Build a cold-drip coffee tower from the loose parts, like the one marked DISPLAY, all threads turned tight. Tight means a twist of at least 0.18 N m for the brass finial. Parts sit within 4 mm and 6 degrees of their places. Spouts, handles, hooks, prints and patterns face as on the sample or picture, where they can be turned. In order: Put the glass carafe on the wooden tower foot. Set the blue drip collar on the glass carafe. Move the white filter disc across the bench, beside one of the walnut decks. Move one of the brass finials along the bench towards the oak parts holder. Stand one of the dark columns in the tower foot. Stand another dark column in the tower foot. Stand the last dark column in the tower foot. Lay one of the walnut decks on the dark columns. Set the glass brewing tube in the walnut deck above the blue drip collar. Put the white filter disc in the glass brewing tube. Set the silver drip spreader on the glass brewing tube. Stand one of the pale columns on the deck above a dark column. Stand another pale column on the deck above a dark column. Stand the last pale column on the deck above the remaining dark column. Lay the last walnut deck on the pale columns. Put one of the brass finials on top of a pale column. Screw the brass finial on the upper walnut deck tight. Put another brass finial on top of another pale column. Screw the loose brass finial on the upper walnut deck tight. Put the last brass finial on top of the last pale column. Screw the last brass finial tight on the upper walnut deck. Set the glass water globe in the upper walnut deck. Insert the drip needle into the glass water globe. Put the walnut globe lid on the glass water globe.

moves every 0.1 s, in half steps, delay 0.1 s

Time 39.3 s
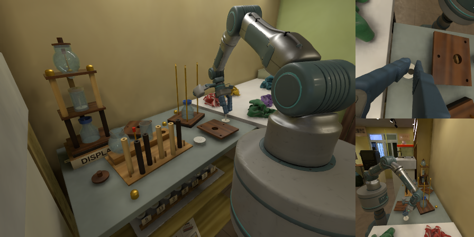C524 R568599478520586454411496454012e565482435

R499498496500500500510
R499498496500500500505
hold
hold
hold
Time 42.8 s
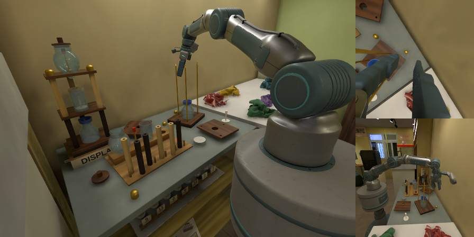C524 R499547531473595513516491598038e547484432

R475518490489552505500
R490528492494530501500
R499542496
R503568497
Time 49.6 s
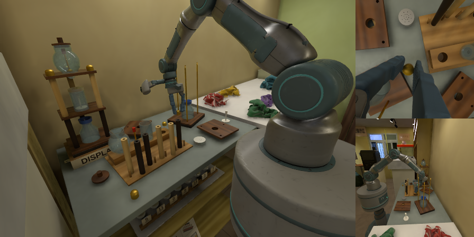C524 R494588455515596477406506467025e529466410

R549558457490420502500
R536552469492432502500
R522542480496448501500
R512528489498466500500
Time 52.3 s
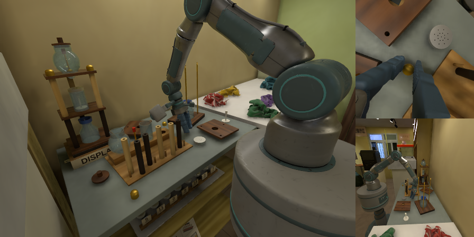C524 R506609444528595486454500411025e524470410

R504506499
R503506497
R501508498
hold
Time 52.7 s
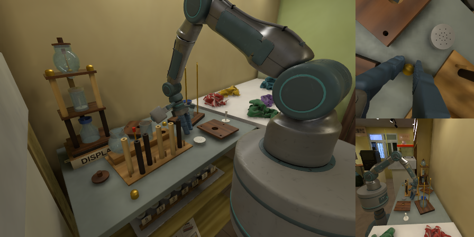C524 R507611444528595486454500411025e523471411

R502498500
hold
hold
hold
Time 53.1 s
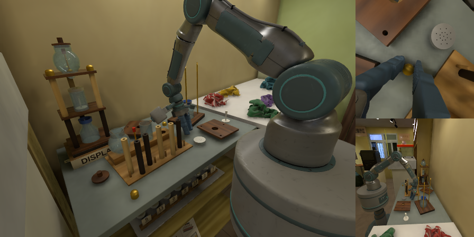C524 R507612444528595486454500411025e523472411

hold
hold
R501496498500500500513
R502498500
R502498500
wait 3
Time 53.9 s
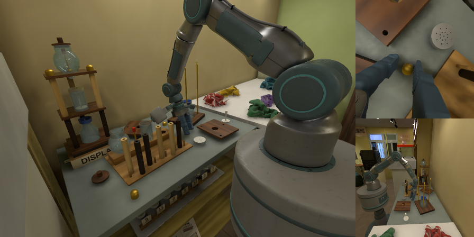C524 R507612444528595486454500411038e523472411

R498488499
R495478497
R492462500
R490452502
R489446497499496494500
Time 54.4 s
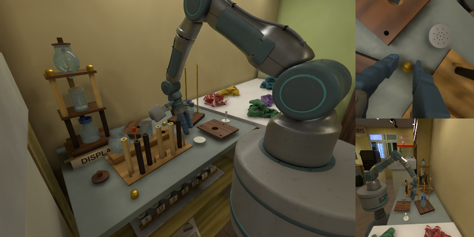C524 R505608444528595486454500411038e523469409

R492440483495490487500
R492426461492484477500
R494412442491478471496
R495402429492474467500
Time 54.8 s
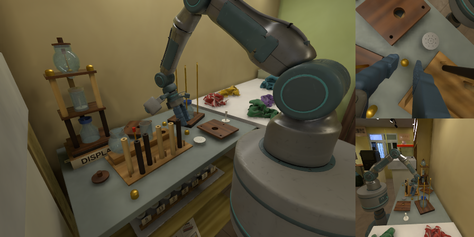C524 R503595441537592485461501408038e522464403

R496398425491474465500
R496410425491476465500
R497426429490478467500
R495452431491480471500
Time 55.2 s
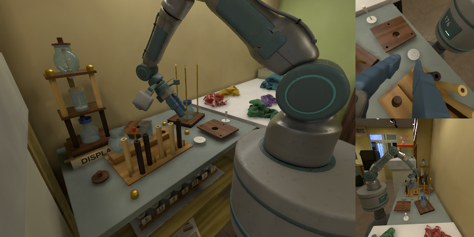C524 R501577428557581490477504403034e517458390

R492476434492482475500
R493492448493484479500
R496498468494488485500
R502498483496494491500
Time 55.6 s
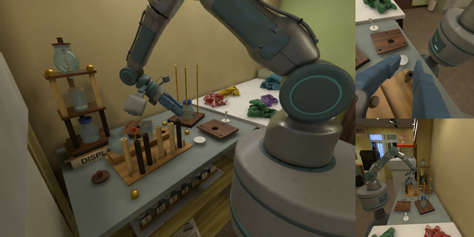C524 R499568413574567496494501400034e511459382

hold
hold
R502498500
hold
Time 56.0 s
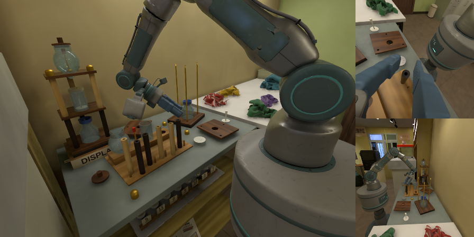C524 R499568411577564497497499400034e509460381

hold
hold
R501516498
R501534498
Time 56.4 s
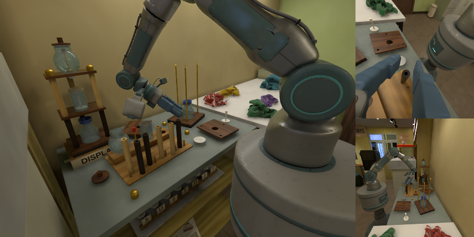C524 R499569411577564497497499400034e509460381

R502546500
R502546500
R502534500
R502520500500500502496
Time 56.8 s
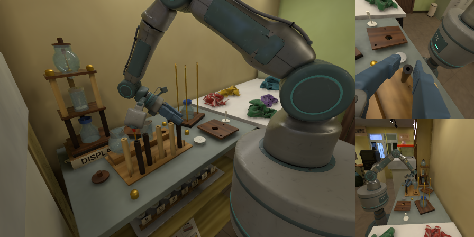C524 R499579411577563497497499400034e505465383

R502508501
R503502503
hold
R502498501
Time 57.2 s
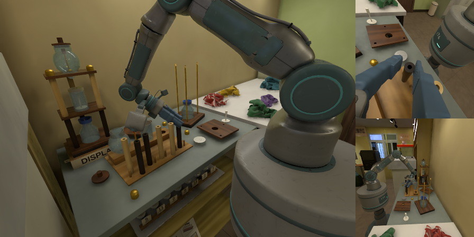C524 R499581412577564497497499400030e504467384

R502496500500500500480
hold
hold
hold
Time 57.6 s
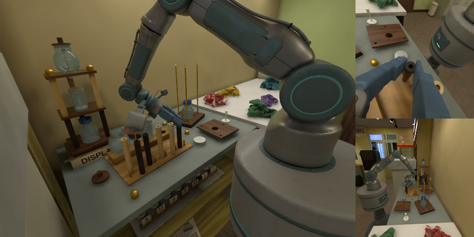C524 R499581412577564497497499400020e504467384

R504498499
hold
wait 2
R502478500
R502458500
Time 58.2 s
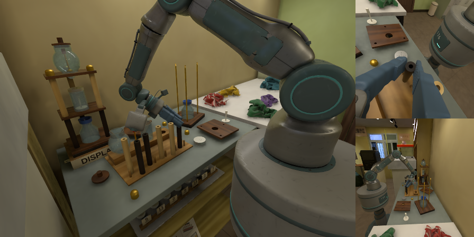C524 R499580412577564497497499400020e504467384

R503440503500496500500
R505430511500492500500
R510414533500488500500
R515400554498482499500
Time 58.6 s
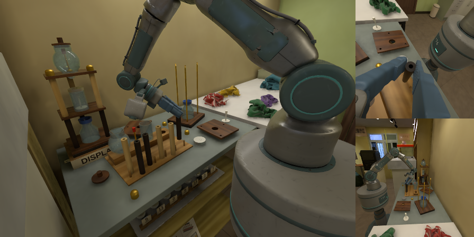C524 R499567414577564500501499400020e509461382

R519390569500478498500
R521386575501478498500
R522386579502478500500
R522388583500478500500
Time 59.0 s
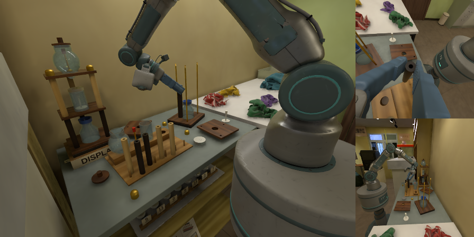C524 R503545429576564511516498401020e519451380

R524388583502476500500
R524388583502476500500
R524388581502474500500
R526388582501474498500
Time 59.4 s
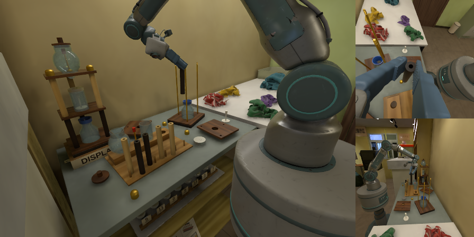C524 R506524445573565522530498405020e530444379

R526390580503474497500
R525394578504474499500
R522406571504476499500
R519422559504478499500
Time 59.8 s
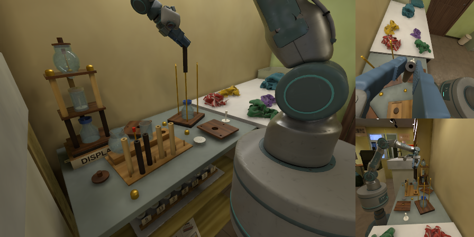C524 R511501462567565535548498412020e538439378

R513446544504482499500
R508464531502486500500
R506482515502492500500
R503494503500496500500
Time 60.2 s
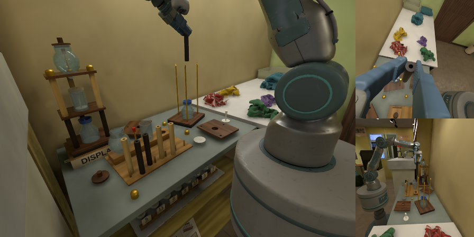C524 R514489473562565545559499420020e542438378

hold
R501498498500500500500
hold
hold
hold
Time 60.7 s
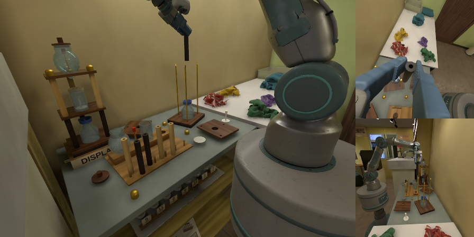C524 R514489474562564545560499420020e542438378

hold
hold
R505498497
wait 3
R497504505
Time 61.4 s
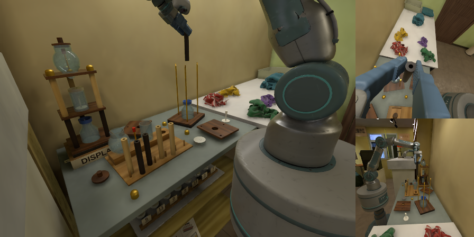C524 R514489473562564545560499420020e542438378

R490510511502500500500
R489514513
R492512508
R499510502
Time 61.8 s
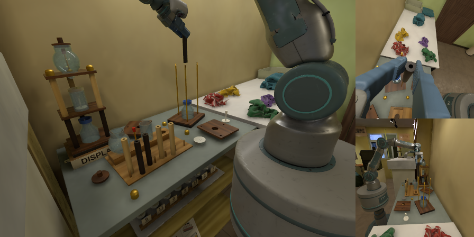C524 R512491476562564546560499420020e540439380

R502508500
hold
hold
hold
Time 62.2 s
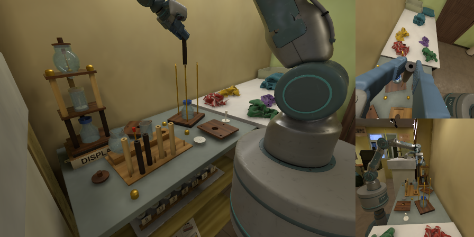C524 R511493476562564546560499420020e539440380

R504498499
R504500499502500500500
R504502499
R503504497
R503506497
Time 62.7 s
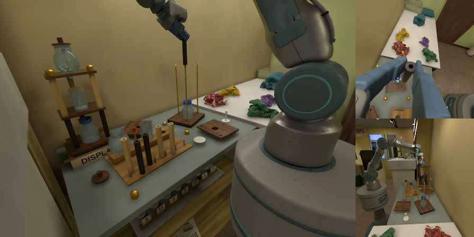C524 R511494476562563546560499420020e539440380

R503506497
R504506499
R504506499
R504506499
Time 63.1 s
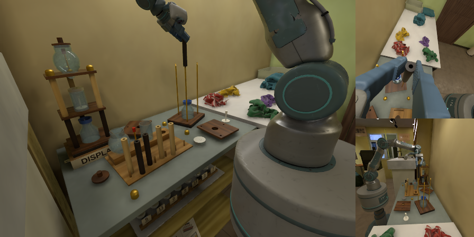C524 R511496476562563546560500420020e539440380

R503506497
R503506497
R502506500
R502506500
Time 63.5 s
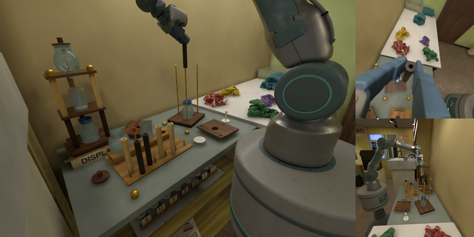C524 R511498476562563546560500420020e539440381

R502508500
R502510500
R502498500
hold
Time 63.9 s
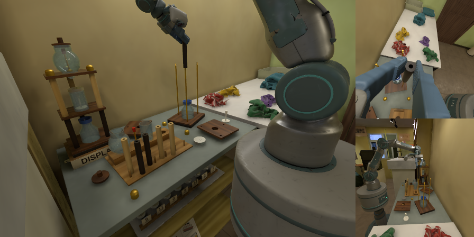C524 R511498476562563547560500420020e539440381

hold
hold
hold
hold
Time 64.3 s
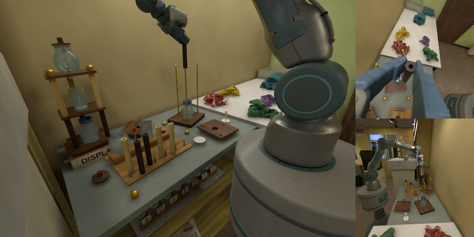C524 R511498476562563546560499420020e539440381

hold
R505498497
hold
R506498499
R504498501
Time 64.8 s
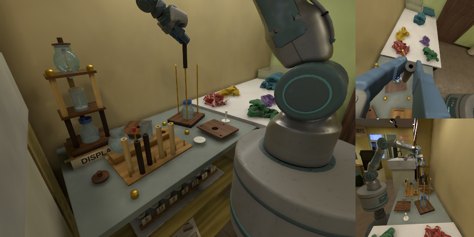C524 R511498476562563547560500420020e539440380

R503498503
hold
R500498498
hold
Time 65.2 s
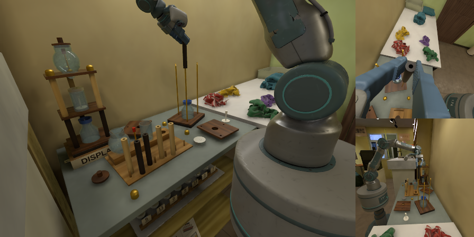C524 R511498476562564546560499420020e539440381

R501498494
R504496493
R507496494
R508498498
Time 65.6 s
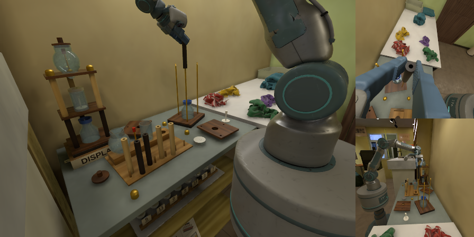C524 R511498476562563547560500420020e539440381

R504500499
R502502500
R502504500
R504502499
